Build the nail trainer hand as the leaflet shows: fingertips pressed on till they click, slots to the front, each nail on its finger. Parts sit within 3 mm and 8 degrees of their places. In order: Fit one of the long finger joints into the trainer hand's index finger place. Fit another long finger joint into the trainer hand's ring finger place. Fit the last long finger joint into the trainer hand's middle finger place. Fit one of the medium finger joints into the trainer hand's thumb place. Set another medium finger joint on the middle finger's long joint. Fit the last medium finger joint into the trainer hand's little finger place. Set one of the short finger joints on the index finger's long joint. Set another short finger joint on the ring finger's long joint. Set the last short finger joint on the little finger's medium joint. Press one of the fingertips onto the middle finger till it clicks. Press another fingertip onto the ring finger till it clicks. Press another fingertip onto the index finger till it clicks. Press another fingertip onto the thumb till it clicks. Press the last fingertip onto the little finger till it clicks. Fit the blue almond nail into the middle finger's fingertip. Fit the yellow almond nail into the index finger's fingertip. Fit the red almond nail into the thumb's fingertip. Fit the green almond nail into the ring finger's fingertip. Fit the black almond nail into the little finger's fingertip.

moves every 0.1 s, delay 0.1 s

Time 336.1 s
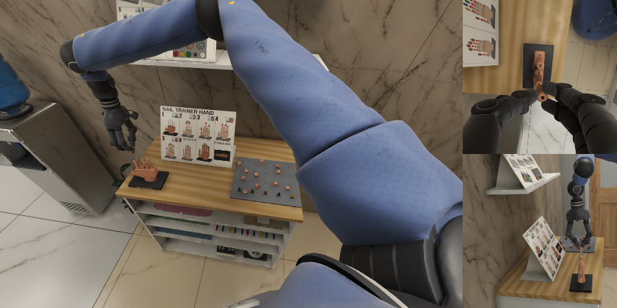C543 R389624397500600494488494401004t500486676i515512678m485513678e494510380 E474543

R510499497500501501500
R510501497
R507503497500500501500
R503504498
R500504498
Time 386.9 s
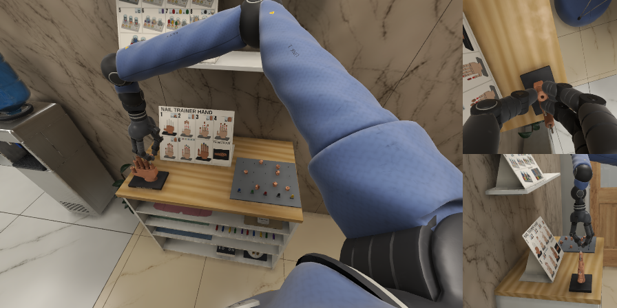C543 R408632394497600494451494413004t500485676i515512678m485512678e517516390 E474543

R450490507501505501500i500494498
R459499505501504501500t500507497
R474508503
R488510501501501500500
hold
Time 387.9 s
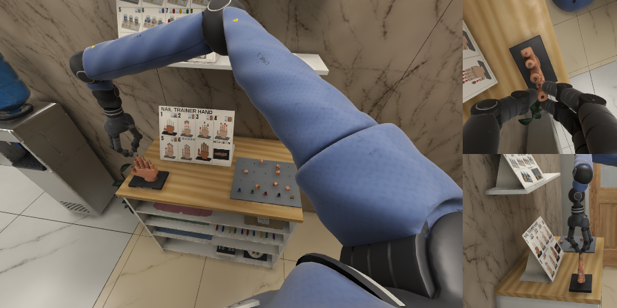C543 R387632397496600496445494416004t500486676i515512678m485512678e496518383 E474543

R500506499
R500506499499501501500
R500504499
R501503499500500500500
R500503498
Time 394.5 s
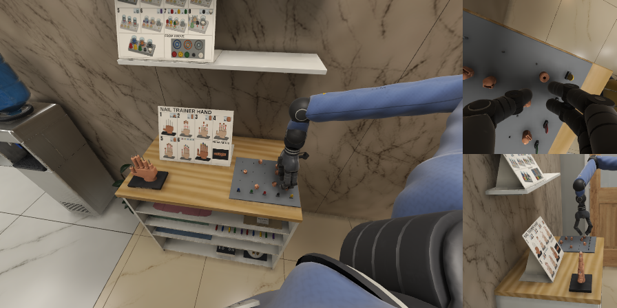C543 R561668383500600493516493402022t500477676i515522678m485521678e652544352 E474543

R507505499
R502502499
hold
hold
hold
hold
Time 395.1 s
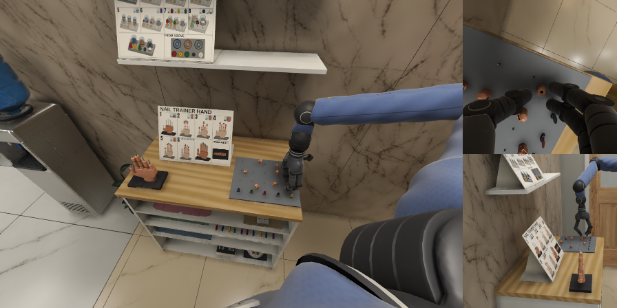C543 R565671383501600493517493402022t500477676i515522678m485521678e656547348 E474543

R499498500
R498498500
hold
hold
hold
R500504498
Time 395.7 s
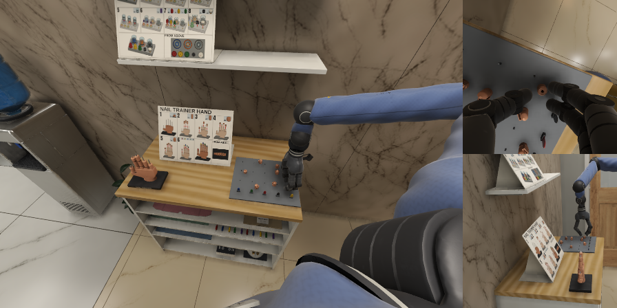C543 R565670383501600493517493402022t500477676i515522678m485521678e656547349 E474543

R500510498
R500513498
R500511498
R500505498
hold
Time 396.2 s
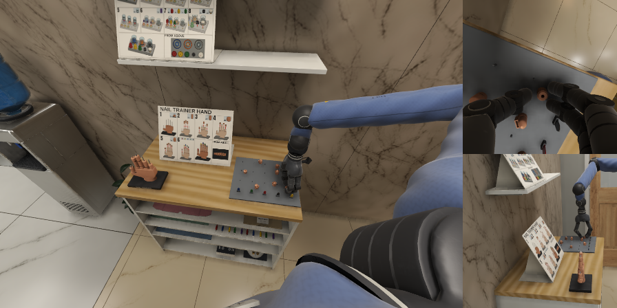C543 R565676383501600493517493402022t500477676i515522678m485521678e654548350 E474543

Rt500504500i500496500m500495500
hold
R500500499i500496500m500495500
Rt500504500i500496500m500495500
Ri500496500m500495500
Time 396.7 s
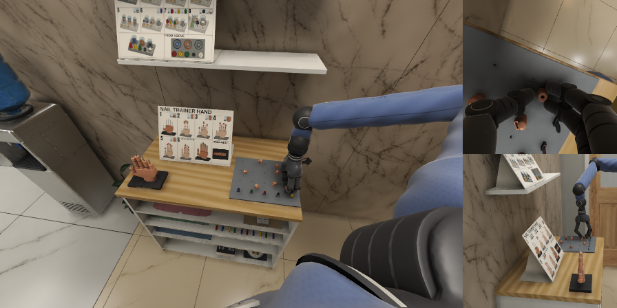C543 R565676383501600493517493402015t500480676i515518678m485517678e655548350 E474543

Rt500504501i500496500m500495500
Rt500503501i500496500m500495500
Rt500499500i500495500m500495500
Rt500502499i500499499m500498499
Rt500506497i500497498m500496497
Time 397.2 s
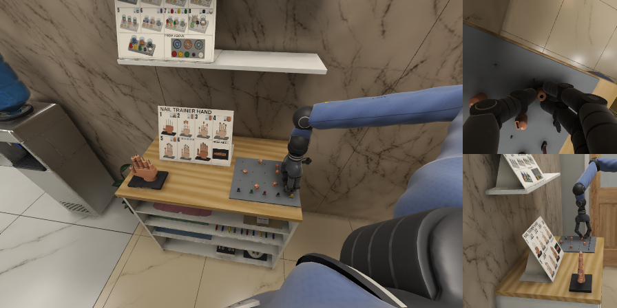C543 R565676383501600493517493402007t500483677i515514678m485511679e655548350 E474543

Rt500509496i500496497m500495497
Ri500495498
R499497498
R499494498t500507498
R499491499
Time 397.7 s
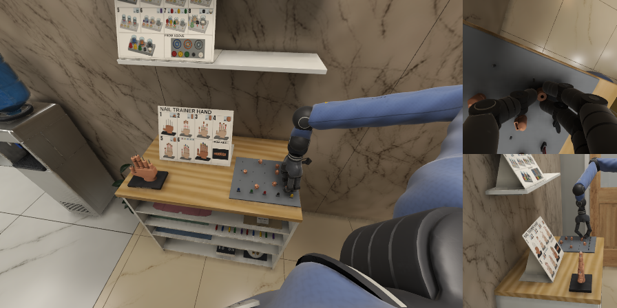C543 R565676383501600493517493402004t500485675i515513677m485511677e655548350 E474543

R500490499
R500492499
hold
hold
hold
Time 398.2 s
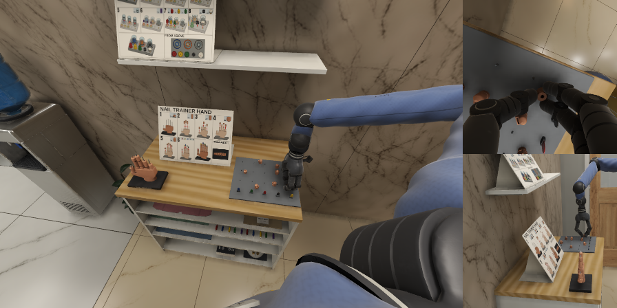C543 R565673383501600493517493402004t500485676i515514677m485511678e655548349 E474543

R492493499500499500500
R484487500
R469484502
R455483503e468483533
R447483503500499500500
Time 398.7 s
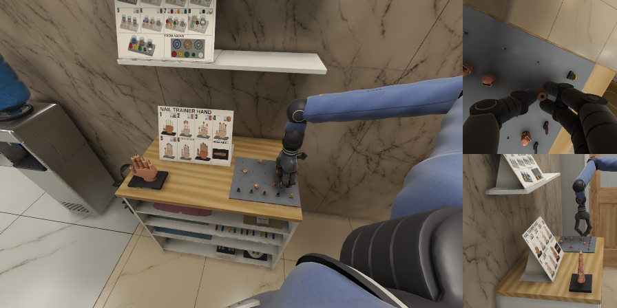C543 R553667384501600493518493402004t500485676i515514677m485511678e646544358 E474543

R445484503
R446486503500499500500
R447485503e454486532
R446485503e455485529
R446485503500499501500e454487526
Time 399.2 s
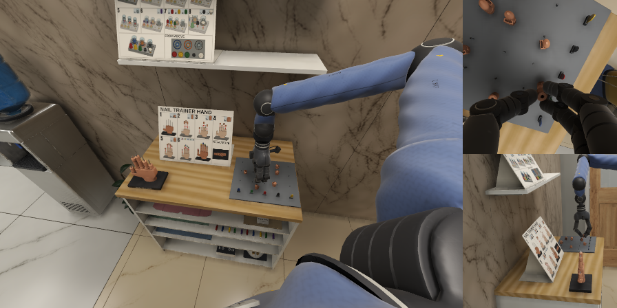C543 R524660386502600493519493402004t500485676i515514677m485511678e621535377 E474543

R445485503e453489524
R445484503e452491522
R446485503500499500500e452491520
R446485503e453490517
R446485503e453492515
